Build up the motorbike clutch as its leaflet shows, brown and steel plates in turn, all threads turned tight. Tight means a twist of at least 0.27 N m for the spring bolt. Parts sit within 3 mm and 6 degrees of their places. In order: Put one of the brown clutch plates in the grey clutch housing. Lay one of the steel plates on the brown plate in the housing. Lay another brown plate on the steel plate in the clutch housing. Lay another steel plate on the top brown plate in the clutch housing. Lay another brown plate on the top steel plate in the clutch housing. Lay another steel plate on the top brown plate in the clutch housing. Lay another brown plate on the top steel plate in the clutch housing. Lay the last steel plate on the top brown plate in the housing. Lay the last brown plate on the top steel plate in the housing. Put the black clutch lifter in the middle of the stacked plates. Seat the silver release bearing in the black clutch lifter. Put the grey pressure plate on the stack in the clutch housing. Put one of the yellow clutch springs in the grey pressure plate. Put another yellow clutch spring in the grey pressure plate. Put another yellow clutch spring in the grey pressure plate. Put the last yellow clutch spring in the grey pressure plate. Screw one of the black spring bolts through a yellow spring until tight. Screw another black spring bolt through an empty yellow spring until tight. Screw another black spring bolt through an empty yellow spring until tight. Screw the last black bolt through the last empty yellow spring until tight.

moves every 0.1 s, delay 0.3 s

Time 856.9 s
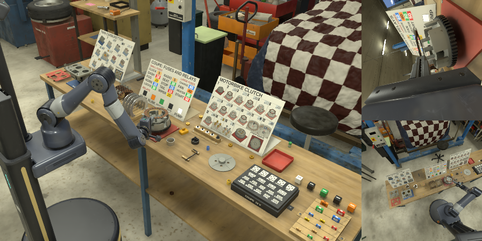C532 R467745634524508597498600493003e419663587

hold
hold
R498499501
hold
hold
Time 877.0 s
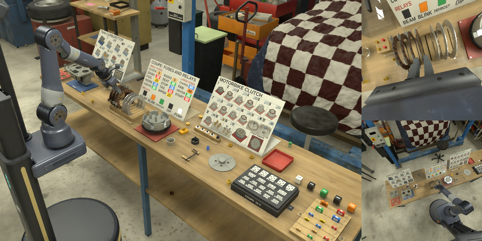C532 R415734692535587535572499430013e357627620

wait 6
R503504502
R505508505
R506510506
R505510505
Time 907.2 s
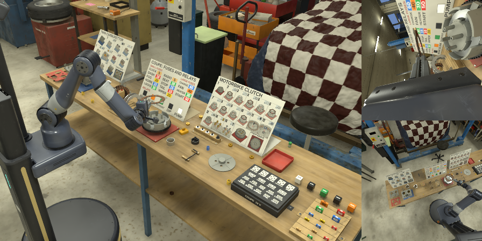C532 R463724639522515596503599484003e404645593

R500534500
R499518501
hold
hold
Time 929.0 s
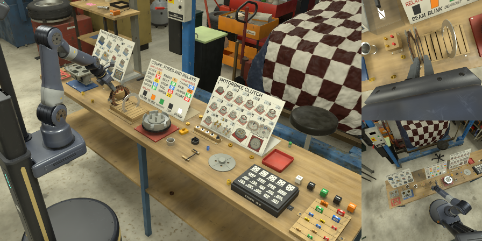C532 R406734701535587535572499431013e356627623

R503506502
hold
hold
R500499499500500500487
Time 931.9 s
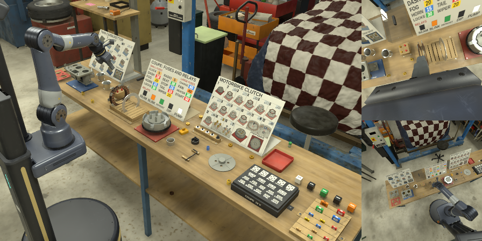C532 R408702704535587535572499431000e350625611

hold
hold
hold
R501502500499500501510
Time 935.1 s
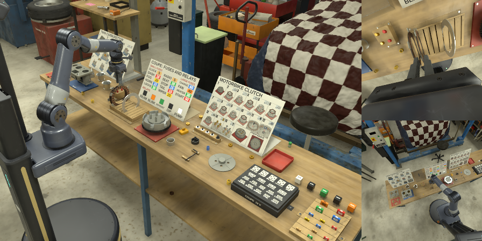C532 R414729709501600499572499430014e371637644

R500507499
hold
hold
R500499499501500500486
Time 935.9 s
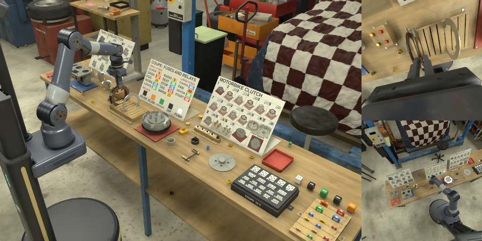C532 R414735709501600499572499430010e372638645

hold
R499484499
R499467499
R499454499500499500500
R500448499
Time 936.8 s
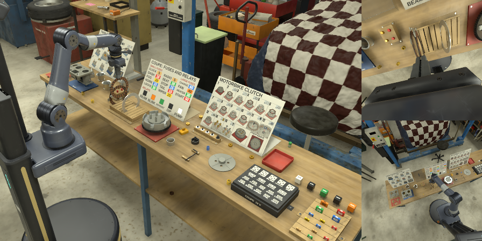C532 R414717709501600499572499431003e369635640

R510471485509505502500
R516492477513508504500
R518506473516509504500
R518512473516509504500
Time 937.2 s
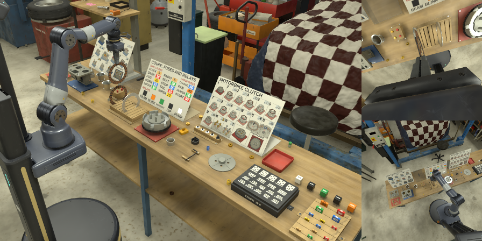C532 R414696708500600501571501430003e367632636

R519514473516509504500
R519514473516509504500
R519513473516509504500
R519513473515509504500
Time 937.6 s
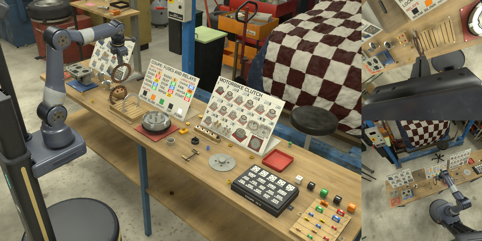C532 R422695697495597525561522424003e365628623

R519514473515509504500
R519514473516509504500
R520513472516509504500
R520513472516509504500
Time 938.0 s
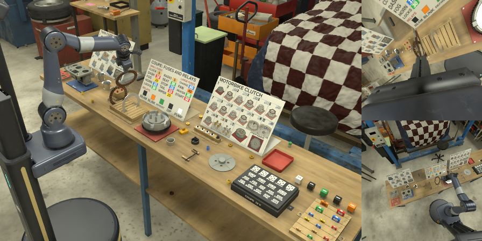C532 R429700687494589546550542424003e363627615

R520513472515509504500
R520513472515509504500
R520513472516509504500
R520512472516509504500
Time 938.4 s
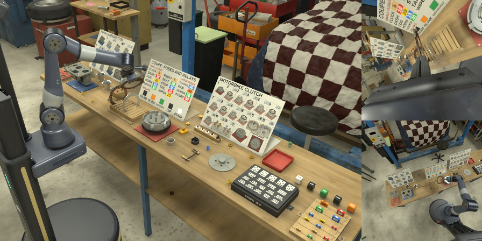C532 R437706675496575566536563431003e367627611

R520512473515509504500
R520513472516509505500
R521513471516508505500
R521512471516508504500
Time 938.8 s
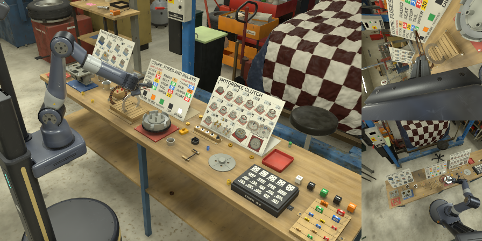C532 R448713661503554584521582447003e378630608

R521512471516509504500
R520512471516509504500
R519518471515509504500
R518526473514508504500
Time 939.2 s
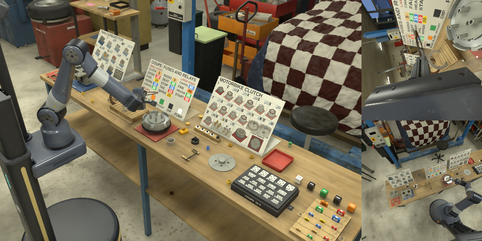C532 R457719649512532594509594467003e393637600

R512538483509505502500
R505547493504502501500
R501544499
R500534500500501500500
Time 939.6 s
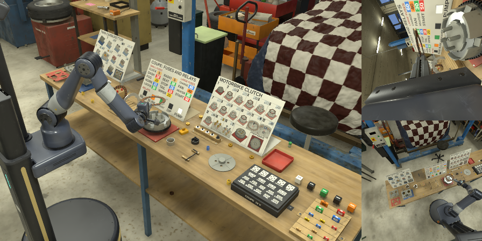C532 R465727636523511597500599489003e407649591

R499519501
hold
hold
hold
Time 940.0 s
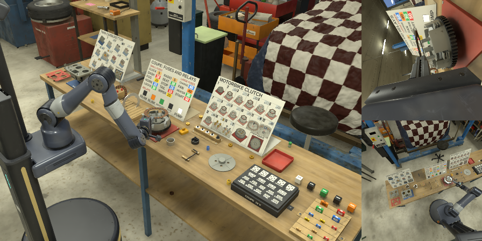C532 R467744634525507597499600493003e419663587

hold
R499500500
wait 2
R499499500
hold
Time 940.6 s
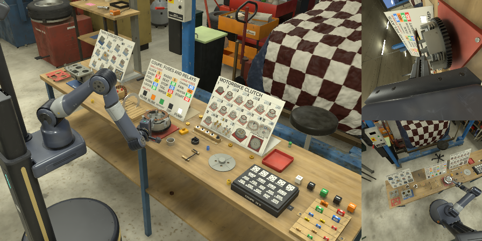C532 R467747635525508596499600492003e420664587

hold
R499500500
R499502500
R499505501500501501500
R500505501
R499505500
R499505500
R499505500
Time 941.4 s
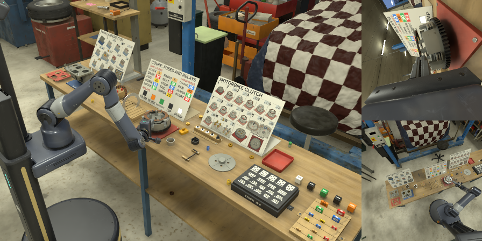C532 R467748635526508596498600492003e421665587

R500505500
R500505500
R499505500
R499504500
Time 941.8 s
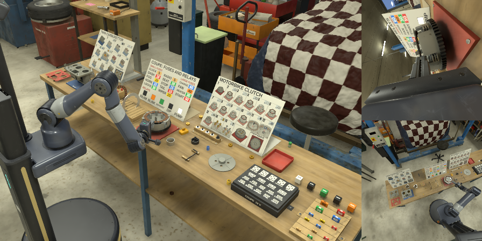C532 R467751635526508596498600492003e422667587

hold
hold
hold
hold
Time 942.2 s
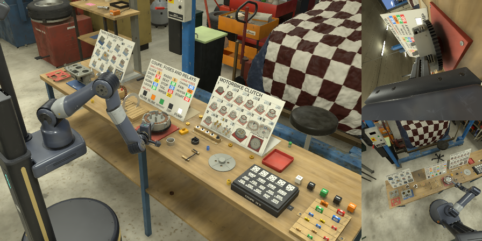C532 R467753635526508596498600492003e423669586

hold
R499500500
hold
hold
R499499500500500500510
R499499500500500500506
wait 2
R499501499
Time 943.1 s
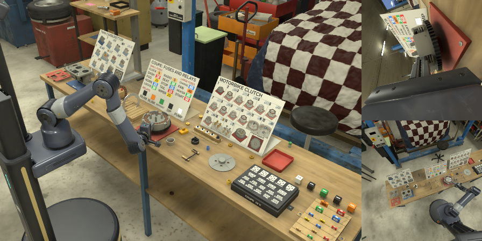C532 R467753635526508596498600492005e423669586

R497501491
R494499483499500500504
R493486485498500499500
R493471497496499498504
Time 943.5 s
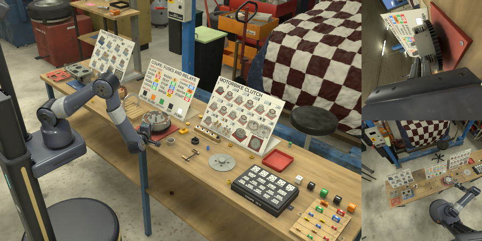C532 R467753634526508596498600493006e423669586

R491475511491499496500
R488487521485499493500
R486493525483498492500
R486495524483497493500
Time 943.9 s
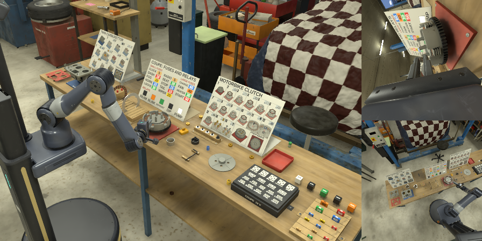C532 R464746631526512596500599488012e418662584

R486496524483496493500
R485495524483495493503
R485495524483494495500
R485496524483493495500
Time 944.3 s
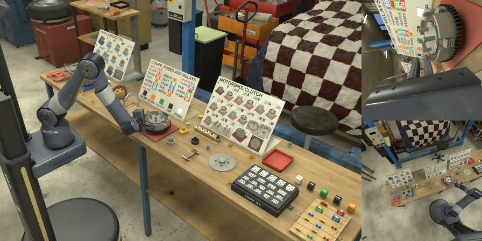C532 R458743641525533591512592463012e408649594

R486496523484492495500
R485495523484492496500
R485495523484492496500
R485495522484491496500
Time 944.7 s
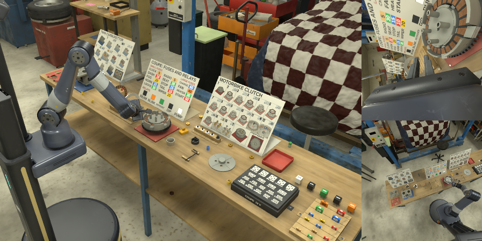C532 R452741652520553582525578443015e396639604

R485495522484491496500
R485495522484491497500
R485495522484491497500
R486495522484491496500
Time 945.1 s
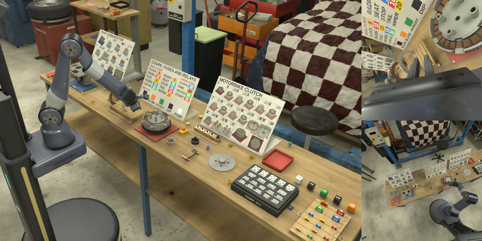C532 R446739662514571569538560430015e384633611

R486495522484491496500
R487495521484491497500
R486494520484491497500
R486494520484491496500
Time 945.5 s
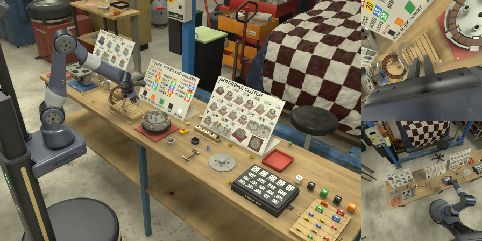C532 R440737671511584553550542424015e376630617

R486494521484491496500
R487495521485491497500
R490500518487493497500
R492505514489494497500
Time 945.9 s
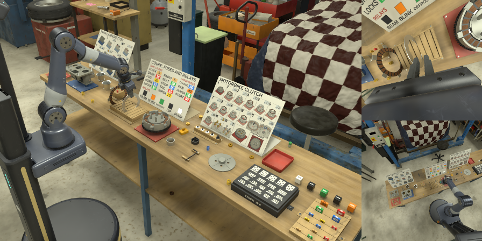C532 R433734681511595530564516425015e371630622

R495505508493496499500
hold
hold
hold
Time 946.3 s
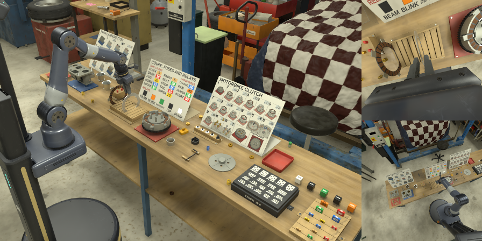C532 R429735689513598512572499430015e371631630

hold
hold
hold
R501500499
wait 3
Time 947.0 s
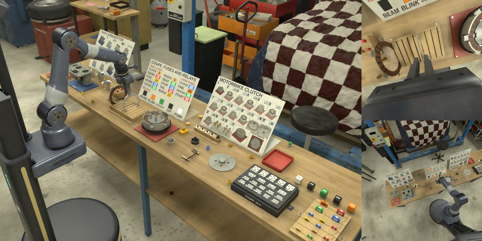C532 R429735689513599512572499430015e372632631

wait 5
R500504499
R500509499
R500511500
R501510500
R501505500
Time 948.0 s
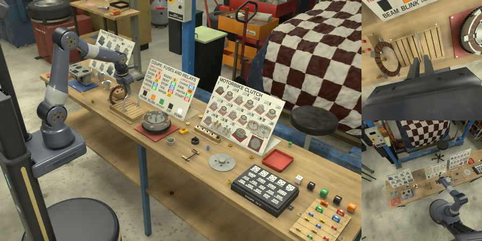C532 R430736689513599512572499430015e372632631

hold
hold
R499500499500500500485
hold
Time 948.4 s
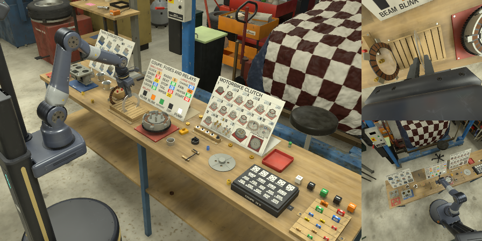C532 R430740690512599512572499430015e374633633

hold
R500499499
hold
hold
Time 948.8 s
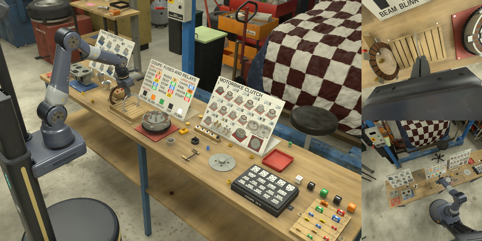C532 R430740690513599512572499430002e374633633

R500484499
R500468500
R499456500
R500452499501500500500
R504458493505502502500
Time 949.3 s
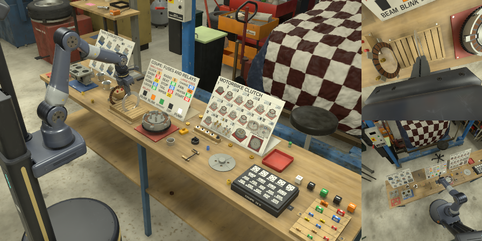C532 R430736690512599511572499430002e373633632

R508473487510505504500
R511489484514507505500
R512501481515508506500
R513508480515508506500
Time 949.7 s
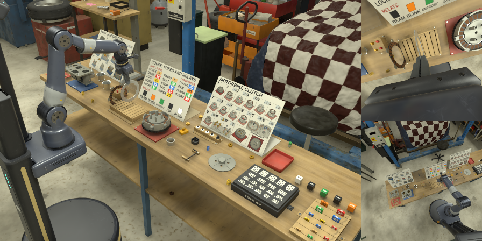C532 R431718688511598516570504429002e367629625

R514510481516508505500
R514510480516508505500
R514510480515508505500
R513509480515507505500
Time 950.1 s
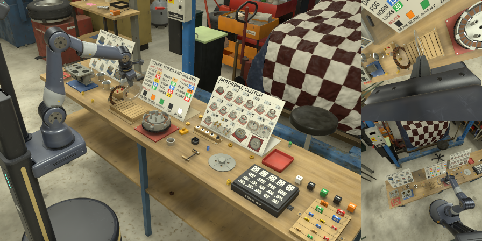C532 R436719680505593538560527425002e367628618

R513510480515508506500
R514509480515508506500
R514509480516508506500
R514509480516508506500
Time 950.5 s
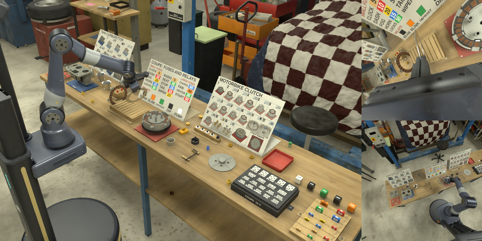C532 R442723672503583556549547427002e372629615

R514509479516508506500
R514509479515507505500
R514509479515507505500
R514509479516508506500
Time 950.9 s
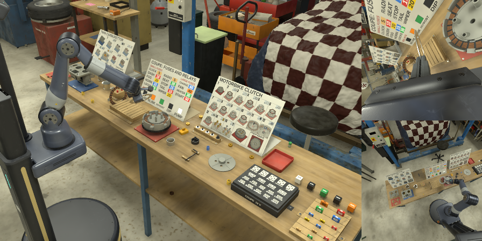C532 R449727663505565576533570437002e382632611

R515508479516508506500
R515508479516508506500
R515509478516508506500
R514509478516508506500
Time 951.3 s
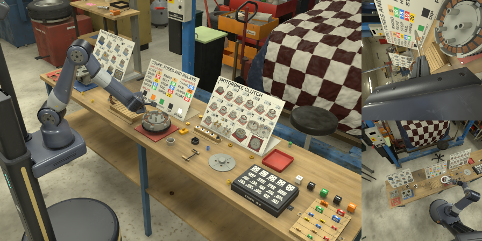C532 R454731655509549587522584451002e394638605

R514509478515508505500
R515513478515508505500
R514518479515507505500
R509524486511504504500
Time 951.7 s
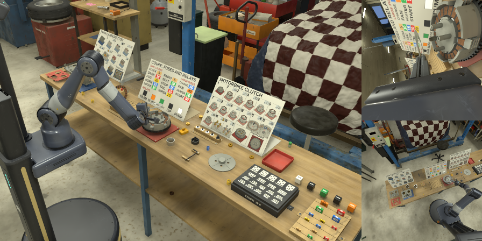C532 R462736644517525595507596474002e406647597

R504525493505502502500
R502515498
R500505500500501500500
hold
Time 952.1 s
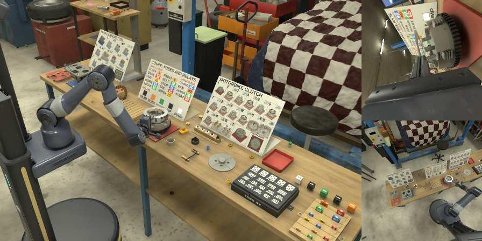C532 R467745636524508597499600492002e418661589

hold
hold
R499499500501500500500
hold
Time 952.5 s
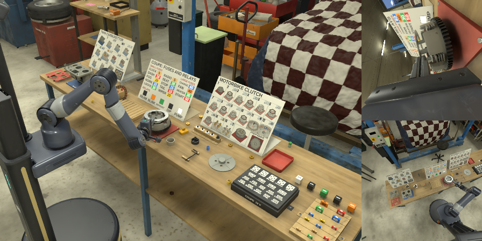C532 R467747636525508596498600492002e420664588

R499499500
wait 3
R499500500500499500500
R499502500
R499504501500499500500
R499504501
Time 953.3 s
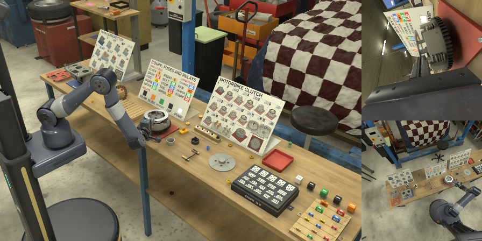C532 R467747636525508596498600493002e420664588

R500504500
R500504500
R499504500
R499504500
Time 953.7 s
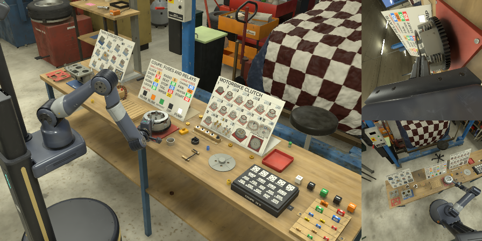C532 R467749636524508597498600492002e421666588

R499504500
R499504500
R500503500
hold
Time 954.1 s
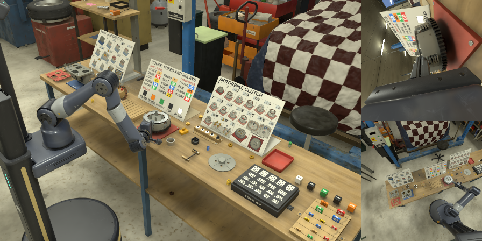C532 R467751636524508597498600492002e422667588

R499500500
hold
hold
hold
